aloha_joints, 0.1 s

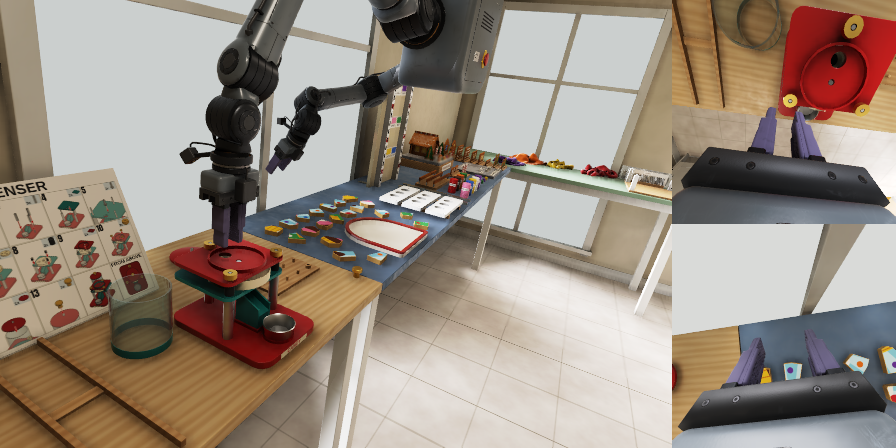R joints 53 -1 -86 74 -61 -67 -38, 486 95 198, 55 -3 -84, 1 -100 4, 57. L joints -19 113 -67 92 -2 19 -85, 117 722 240, 0 2 -100, -5 -100 -2, 24. Torso joints 766. Base. Camera -370 1253 550, 43 -83 -35, -86 -50 12
[-0.332, 1.979, -1.175, 1.606, -0.043, 0.333, -1.480, 0.26, 0.925, -0.026, -1.500, 1.289, -1.058, -1.177, -0.666, 0.61, 0.766, 0.000, 0.000, 0.000]

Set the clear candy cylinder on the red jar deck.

[-0.238, 1.956, -1.227, 1.578, -0.088, 0.334, -1.383, 0.26, 0.925, -0.026, -1.498, 1.290, -1.060, -1.178, -0.666, 0.61, 0.766, 0.000, 0.000, 0.000]
